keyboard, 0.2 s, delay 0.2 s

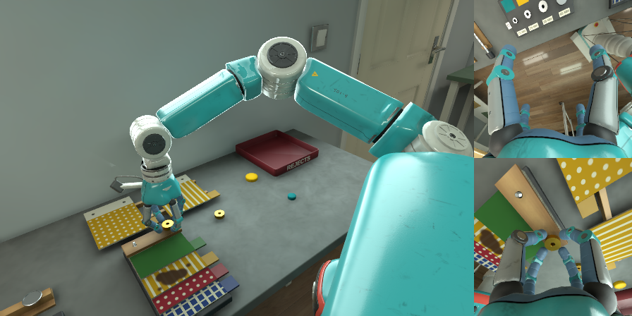R -176 461 522, 0 100 0, 66 0 75, 31, tips 0 -22 124, 22 0 123, 0 22 123, -22 0 123. L -304 199 90, 0 100 0, 48 0 88, 126, tips 0 73 123, 73 0 123, 0 -73 123, -73 0 123. Base. Camera 519, -2 50 87, 100 4 0

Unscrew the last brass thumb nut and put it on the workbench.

-
